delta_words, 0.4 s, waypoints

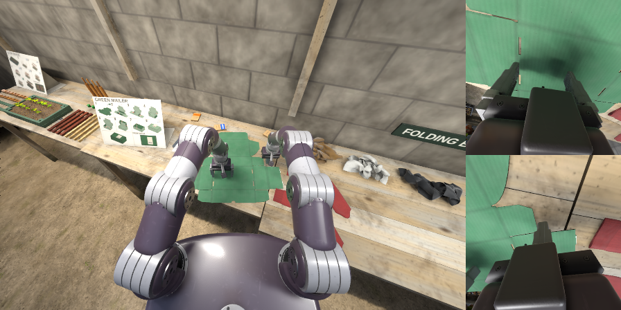R 206 800 588, 0 99 14, 100 0 0, 0. L -58 800 496, 0 100 1, 100 0 0, 94. Base. Head 0 51. Camera 1652, 0 78 62, 100 0 0

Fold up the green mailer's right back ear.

R down 20 away 3 L right 2 down 21 near 2 tipaway 0 E499500
